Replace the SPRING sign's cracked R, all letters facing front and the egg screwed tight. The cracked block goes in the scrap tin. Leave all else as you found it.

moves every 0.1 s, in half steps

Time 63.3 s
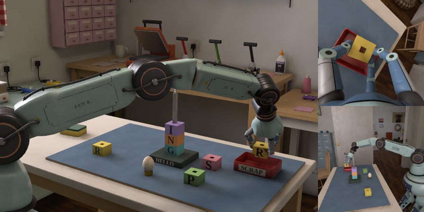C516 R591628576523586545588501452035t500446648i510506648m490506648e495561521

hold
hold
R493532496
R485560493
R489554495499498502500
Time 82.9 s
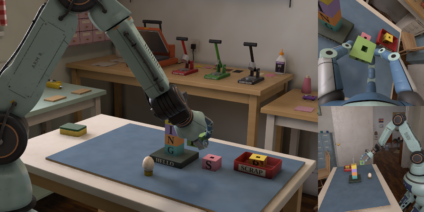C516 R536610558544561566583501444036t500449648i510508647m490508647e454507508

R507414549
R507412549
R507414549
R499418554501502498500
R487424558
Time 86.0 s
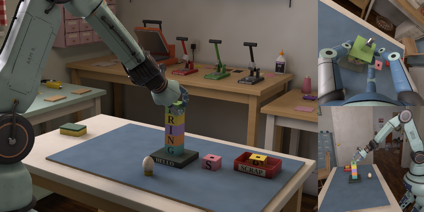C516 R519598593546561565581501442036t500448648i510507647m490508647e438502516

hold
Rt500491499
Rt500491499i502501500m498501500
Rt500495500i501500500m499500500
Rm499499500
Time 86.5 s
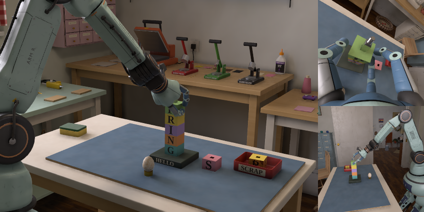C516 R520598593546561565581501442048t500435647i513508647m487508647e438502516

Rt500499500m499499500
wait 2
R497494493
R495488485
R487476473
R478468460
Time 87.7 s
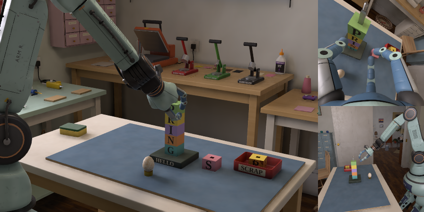C516 R517596575545560566582501443048t500434646i513508647m487508647e434499508

R554584463501498498500
R559582471
R562580480501500498500
R567580488502500497500
R568578494
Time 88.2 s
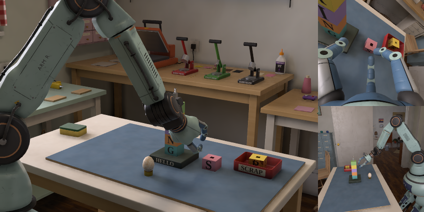C516 R535621567545558567583500444048t500434646i513508647m487508647e460512514

R560566495501498498500
R547552497
R525528497501500498500
R507510500
hold
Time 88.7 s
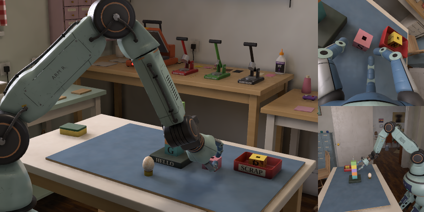C516 R545632566545557568583500445048t500434646i513508647m487508647e473522516

hold
R509510515
R516522531
R519528538
R518528535
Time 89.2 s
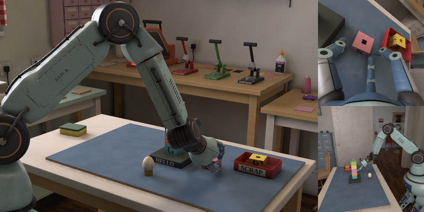C516 R548636572545557568583500445048t500434646i513508647m487508647e475527519

R514522526500502500500
R511514519
R506508509
hold
R500500500
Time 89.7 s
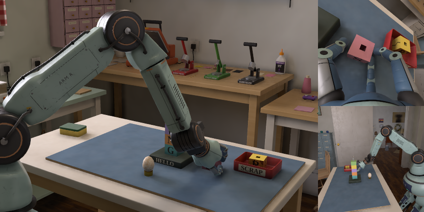C516 R551640576546557568583500444048t500434646i513508647m487508647e478530522

hold
Rt500510501i498498500m502498500
hold
Rt500510501i498498500m503498500
Rt500510500
Rt500510500
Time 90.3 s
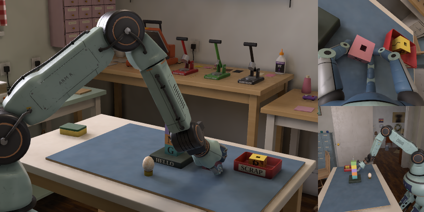C516 R551640576546557568583500444038t500445647i511507647m489507647e478530522

Rt500510500i499499500m502498500
Rt500511499i498497499m502496499
Rt500511499i497495498m503494498
Rt500511499i497493497m503493497
Rt500511499
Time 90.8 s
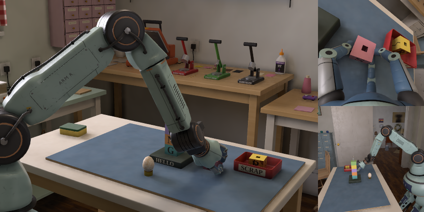C516 R551640576546557568583500444036t500449647i511508647m490508648e477530522

Ri497493497
hold
hold
R500474500
R500450500
R500442500
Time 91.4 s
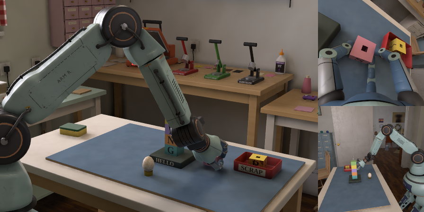C516 R551635576546557568583500444036t500449647i511508647m490508647e475527521

R500448500
R500468500
hold
hold
hold
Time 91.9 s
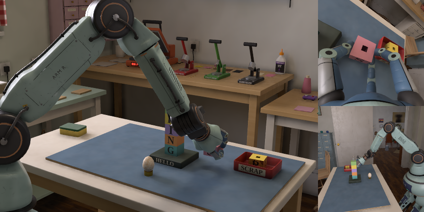C516 R550628576546557568583500444036t500449647i511508647m490508647e471523519

R495466504
R487432509
R480412509500502500500
R479404510
R480398513
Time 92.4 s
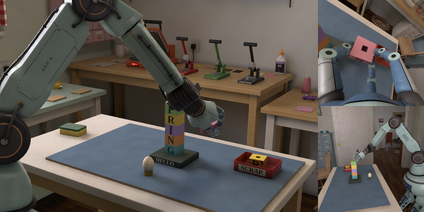C516 R546607578547557567582500443036t500449647i510508647m490508647e460512516

R480398513499502502500
R474402514
R468404517500502500500
R455416526
R440428535500502500500
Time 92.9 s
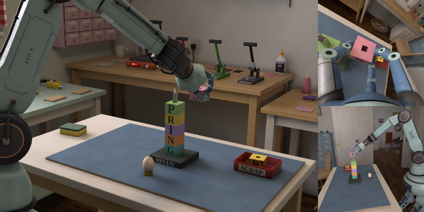C516 R536582584548558566581500442036t500449647i510508647m490508647e441501511

R426444541
R420460544
R432486535502502501500
R453504525
R474508514499500502500
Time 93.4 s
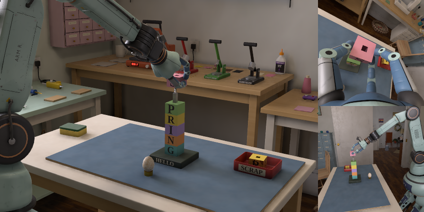C516 R520575593549558566580501440036t500449647i511508647m490508647e428497508

hold
hold
hold
R500506500
R500510500
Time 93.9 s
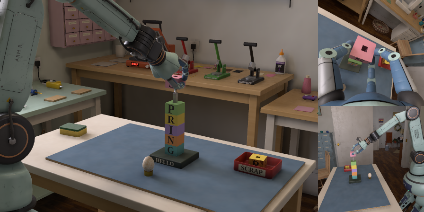C516 R519577593548558565580500440036t500449647i510508647m490508647e428497508

R500518500
R500524500
R500528500
R500528500
R500532500500496500500
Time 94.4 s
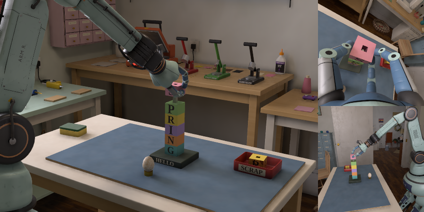C516 R519583593548558566581501441036t500449647i511508647m490508647e430498510

R503534499500494500500
R503530499
R500522500
R500512500
R500504500
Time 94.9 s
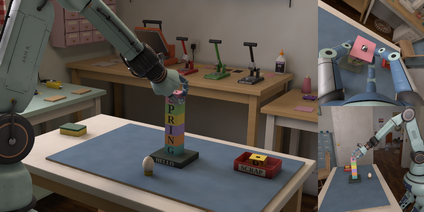C516 R519589593547558567582501442036t500448647i510508647m490508647e434500512

hold
hold
Rt500491500i503501500m497501500
hold
Rt500491499
Rt500491499i502502500m498502500
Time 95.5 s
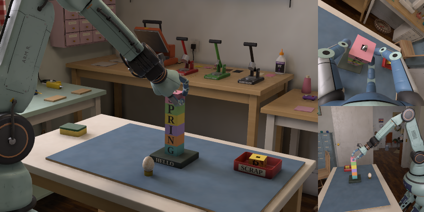C516 R519590593547558567582501442044t500440647i513508647m488509647e434500512

Ri503502500m497501500
Ri503501500
Rt500497500i503501500m497500500
Ri503501499m497501499
Rt500497500
Ri503501500m497501500
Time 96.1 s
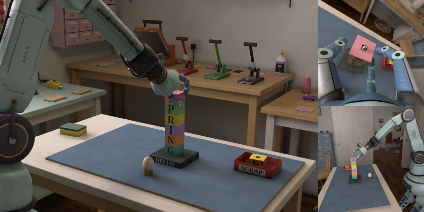C516 R519589593547558567582501442056t500431647i517511646m483510646e434500512

Rt500498500i504502500m496501500
Ri504502500m496502500
R498496496t500514500i511506500m488507500
R482480479t500521500
R468464458500498500500t500519500i508504501
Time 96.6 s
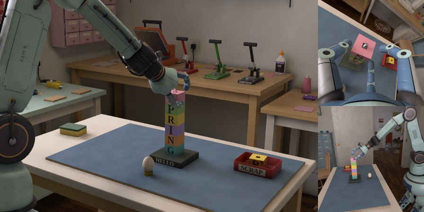C516 R518588592547558567582501442063t500443647i527516646m473516646e432499510

R456458443494496501500t500513500
R455466440489492502500t500512500
R466496457482486505500t500512500
R481528478475482506500t500502499i497498499m503498499
R488542485471478505500t500507498i488493496m512493497
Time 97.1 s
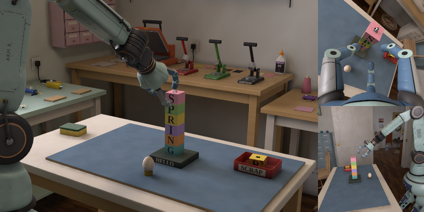C516 R507585579537569562588495453054t500460646i529516646m471517646e421495502

R487542487471478508500t500504499i497499499m502499500
R485542486471478508500t500510498i493496497m507496498
R485540486471478505500t500501501i507504502m493504502
R485542486470478507500i507504502
R485542486470478507500
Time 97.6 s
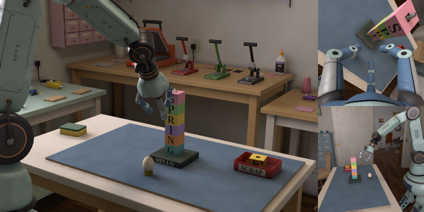C516 R503597574520587546596491475051t500466646i528516646m472517646e427497506

R487542487472478506500
R485540486472480506500
R485540486472480506500
R484542488471478505500
R486542489471478505500
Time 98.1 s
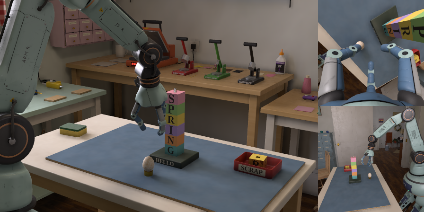C516 R498609570508597524600493497053t500465646i530517647m470517647e434500512

R484542488471478508500
R484542488471478508500
R484546488472480506500
R489556491479486503500
R493558496489490502500
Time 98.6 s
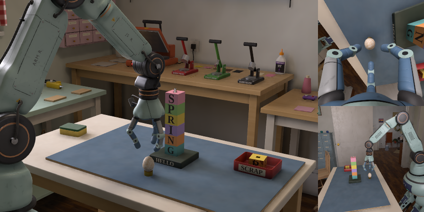C516 R495621567501600502599499515053t500465646i530517647m470517647e442505521

R497536498494496501500
R498512499
hold
hold
R498522499
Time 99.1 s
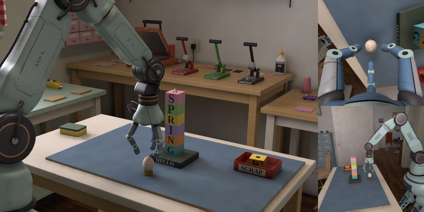C516 R494626566500600500599500516053t500465646i530517647m470517647e444507524

R498546499
R500552500
R500542500
R500524500
hold
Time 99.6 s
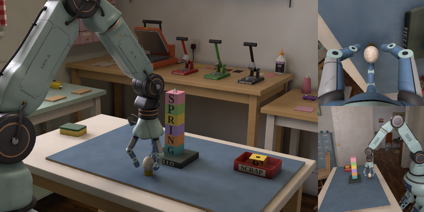C516 R494637566500600500599500516053t500465646i530517647m470517647e449511528

hold
R498500499
Rt500506500i495497500m505497500
R502502501t500512500i490494500m510494500
Rt500512500i490494500m511494500
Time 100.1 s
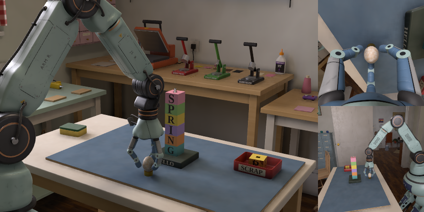C516 R494637566500600500599500516039t500474647i524514647m476514647e449511528

Rt500502500i498499500m502499500
Rt500506497i492495496m508495496
Rt500514493i482490490m518490490
Rt500521490i474485485m526485485
R500496500m524486486
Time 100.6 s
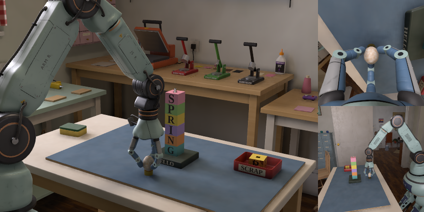C516 R494637566500600500599500516031t500477645i521512645m480512645e449511528

R500468500
R502434501500496500500
R505412508500488500500
R510408514500480500500
R513420517500472500500
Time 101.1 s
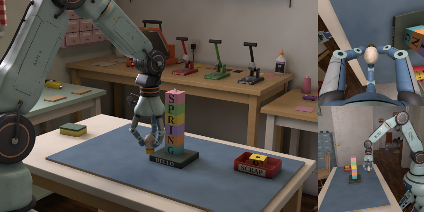C516 R496618568501600500596499527031t500477645i521512645m480511645e442506522

R515434521499466502500
R515442524499464502500
R515444524500464500500
R517444522500466500500
R517444522500466500500
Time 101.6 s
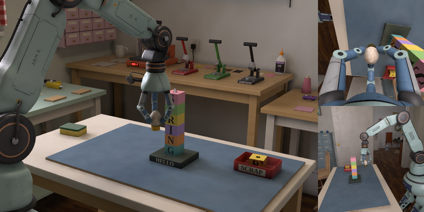C516 R499603574500600500583500555031t500477645i521512645m480511645e441505521

R515444524500464500500
R515444524500464500500
R517444522500466500500
R517444522500466500500
R517444522500464500500
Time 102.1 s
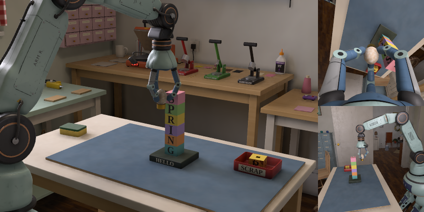C516 R504585581500600500557500582031t500477645i521512645m480511645e442506522

R515444524500464500500
R515444524500464500500
R515444524500464500500i477485487
R517452525502466501500
R521460530502466501500
